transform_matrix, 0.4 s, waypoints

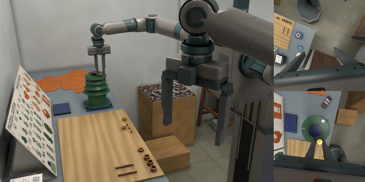R 537 -634 231, 0 0 -100, -100 -5 0, 28. L 478 477 438, 0 0 -100, -54 84 0, 128. Base. Camera 748 1001 770, -24 -90 -38, -96 27 -2
right matrix: 0.051 -0.999 -0.003 0.537 -0.999 -0.051 0.002 -0.634 -0.002 0.003 -1.000 0.231; gripper: 0.028
left matrix: -0.838 -0.545 0.004 0.478 -0.545 0.838 -0.001 0.477 -0.003 -0.003 -1.000 0.438; gripper: 0.128
base: 0.000 0.000 0.000

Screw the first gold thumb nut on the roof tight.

right matrix: 0.850 -0.526 -0.004 0.532 -0.526 -0.850 0.003 -0.637 -0.005 0.000 -1.000 0.230
left matrix: -0.842 -0.540 -0.003 0.478 -0.540 0.842 -0.004 0.478 0.005 -0.002 -1.000 0.438
base: -0.001 0.000 0.000
